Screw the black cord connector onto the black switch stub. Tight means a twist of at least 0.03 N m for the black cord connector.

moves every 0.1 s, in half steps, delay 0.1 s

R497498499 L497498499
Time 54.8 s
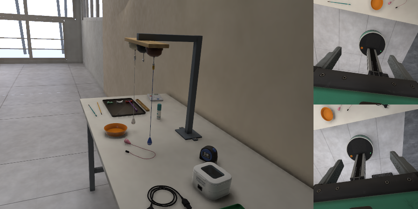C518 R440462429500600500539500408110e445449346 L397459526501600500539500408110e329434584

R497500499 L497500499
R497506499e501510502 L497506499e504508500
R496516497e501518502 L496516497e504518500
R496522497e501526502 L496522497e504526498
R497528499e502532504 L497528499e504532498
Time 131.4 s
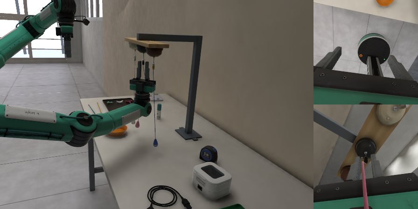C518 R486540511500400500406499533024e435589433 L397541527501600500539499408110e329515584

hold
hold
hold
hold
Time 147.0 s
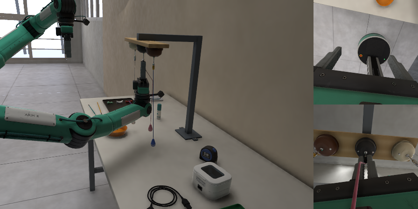C518 R486540511500400500477500597008e434591433 L397541527501600500539499408110e329515584

R498498496498394501500
R498498496498394501500
R498498496498392501500
R498498496500394500500
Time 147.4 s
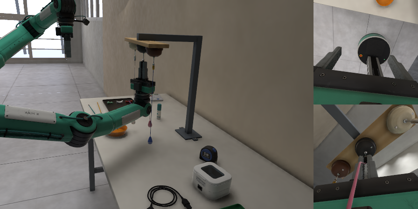C518 R486540511500400500414499552008e435589433 L397541526501600500539499408110e329515584

R498498496500394500500
R498498496498394501500
R497498495498392501500
R499498494500392500500
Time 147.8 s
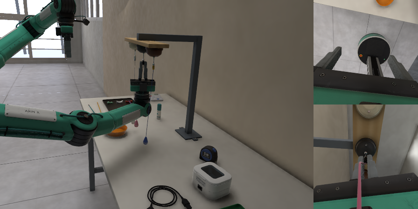C518 R486540512501400500403499476008e436588432 L397541527501600500539499408110e329515584

R498498496500392500500
R498498496500392500500
R498498496498394501500
R498498496498410501500
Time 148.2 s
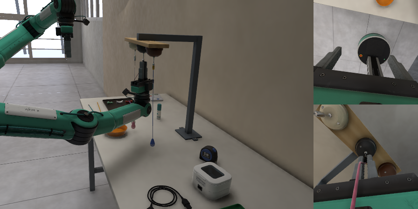C518 R486540511501400500449500414008e437587432 L397541527501600500539499408110e329515584

R498498496500432500500
R496498497500460500500
hold
hold
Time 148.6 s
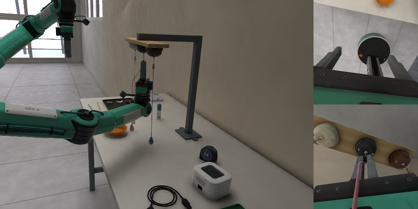C518 R486540512501400500489499401008e437586431 L397541527501600500539499408110e329515584

hold
hold
hold
hold
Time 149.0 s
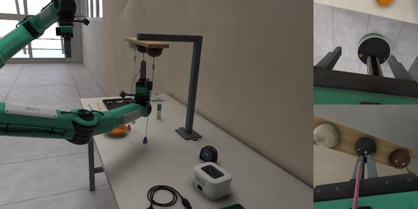C518 R486540512501400500489499401008e437586431 L397541526501600500539499408110e329515584

hold
R497498495500500500516
hold
hold
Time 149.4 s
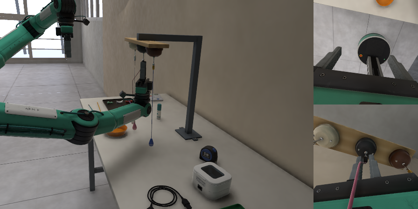C518 R486540511501400500489499401024e437586431 L397541527501600500539499408110e329515584

hold
R498498496
hold
hold
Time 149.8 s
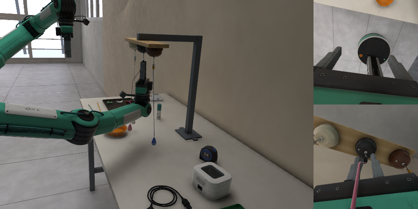C518 R486540511501400501489499401024e437586431 L397541527501600500539499408110e329515584

hold
R498496496502524499503
R498496496502548499500
R496498496500570500500
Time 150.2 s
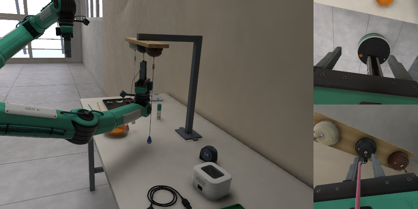C518 R486540512501400500477500403027e437586432 L397541526501600500539499408110e329515584

R497498495500584500500
R499498494502592499500
R498496496502594499500
R496498497500594500500
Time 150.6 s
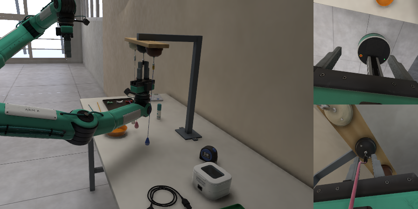C518 R486540511501400500425500434027e437587432 L397541526501600500539499408110e329515584

R496498496500592500500
R497498495502592499500
R498496496502590499500
R498496496502578499500e487506513
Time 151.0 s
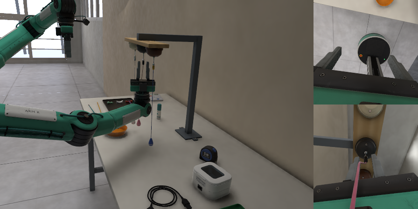C518 R486540511501400500400499497027e436588432 L397541526501600500539499408110e329515584

R497498495500560500500
R496502491496536502500
R495504485491516504503
R489508474484510508500
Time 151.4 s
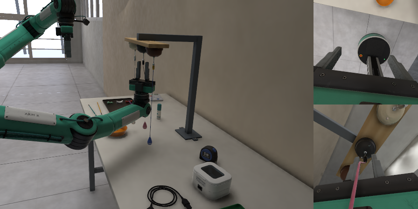C518 R486541511502400502406499534027e436591431 L397541527501600500539499408110e329515584

R482514469477510512503
R476514465475510513500
R472512467476510510503
R470510468479510508500
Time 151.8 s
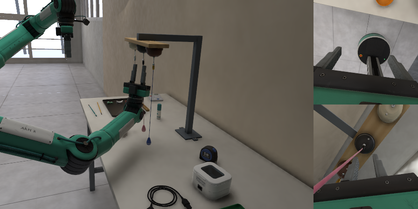C518 R482543505511402517409497542036e441601411 L397541526501600500539499408110e329515584

R470510468481510507504
R469508469482508509500
R469506469482508509503
R467506470484508508500
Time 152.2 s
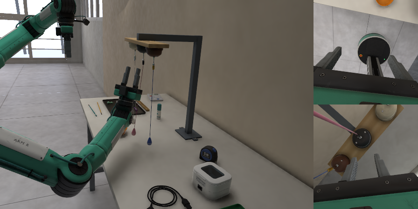C518 R476545499519407530412498548043e441608394 L397541527501600500539499408110e329515584

R467506470486508507503
R466504472486508507500
R466504472485506505504
R470504477488504504500
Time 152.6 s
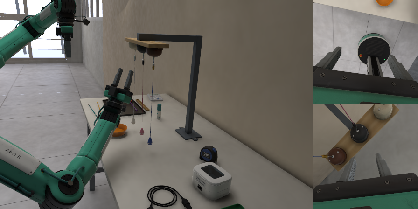C518 R469547493527412540416499554050e438615383 L397541526501600500539499408110e329515584

R477502480493504504500
R487500488
hold
R499498498500500500500
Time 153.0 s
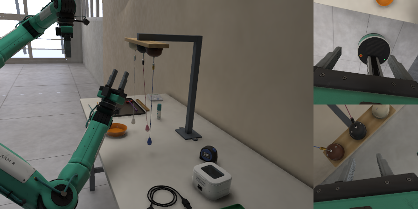C518 R465548490530415544417500556050e435618377 L397541526501600500539499408110e329515584

hold
hold
hold
hold
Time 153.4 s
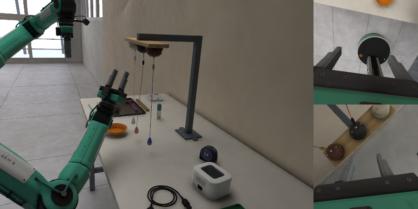C518 R465548490530415544417500556050e435618377 L397541526501600500539499408110e329515584

hold
hold
hold
hold
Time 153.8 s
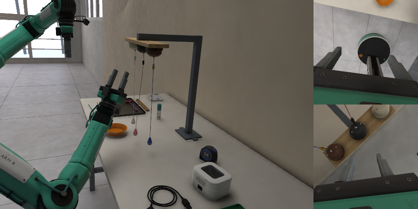C518 R465548490530415544417500556050e435618377 L397541526501600500539499408110e329515584

hold
hold
hold
hold
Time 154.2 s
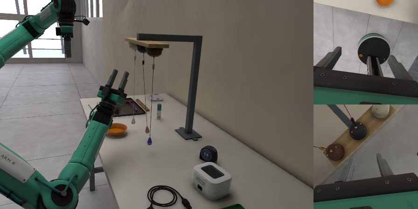C518 R465548490530415544417500556050e435618377 L397541526501600500539499408110e329515584

hold
hold
hold
hold
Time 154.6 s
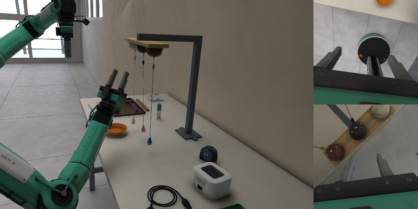C518 R465548490530415544417500556050e435618377 L397541526501600500539499408110e329515584

hold
hold
hold
hold
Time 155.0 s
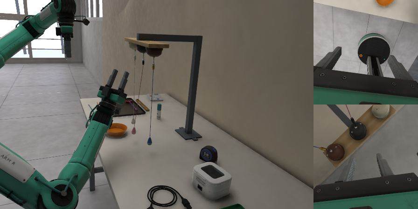C518 R465548490530415544417500556050e435618377 L397541526501600500539499408110e329515584

hold
hold
hold
hold
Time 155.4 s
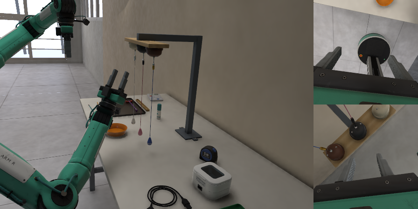C518 R465548490530415544417500556050e435618377 L397541526501600500539499408110e329515584

hold
hold
hold
hold
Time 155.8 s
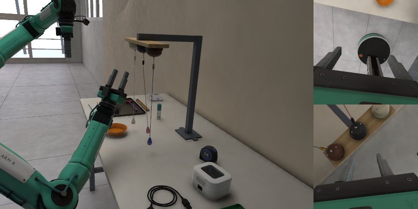C518 R465548490530415544417500556050e435618377 L397541526501600500539499408110e329515584

hold
hold
hold
hold
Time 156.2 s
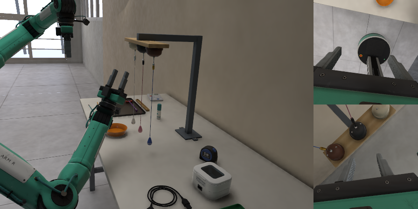C518 R465548490530415544417500556050e435618377 L397541526501600500539499408110e329515584

hold
hold
hold
hold
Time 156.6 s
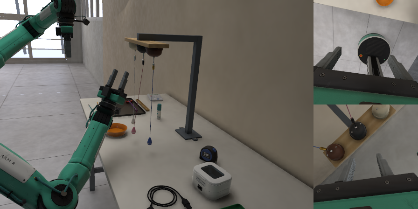C518 R465548490530415544417500556050e435618377 L397541526501600500539499408110e329515584

hold
hold
hold
hold
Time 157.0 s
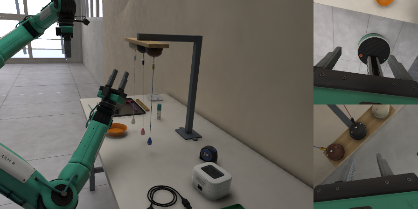C518 R465548490530415544417500556050e435618377 L397541526501600500539499408110e329515584

hold
hold
hold
hold
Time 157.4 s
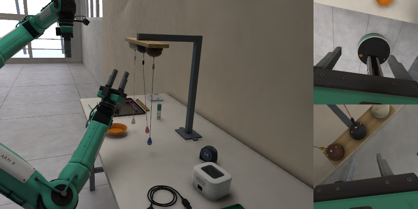C518 R465548490530415544417500556050e435618377 L397541526501600500539499408110e329515584

hold
hold
hold
hold
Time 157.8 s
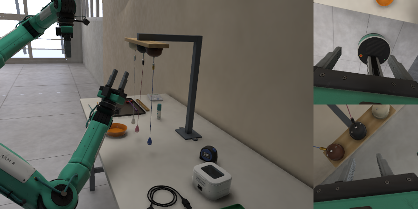C518 R465548490530415544417500556050e435618377 L397541526501600500539499408110e329515584

hold
hold
hold
hold
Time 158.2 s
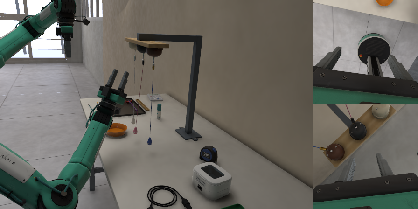C518 R465548490530415544417500556050e435618377 L397541526501600500539499408110e329515584

hold
hold
hold
hold
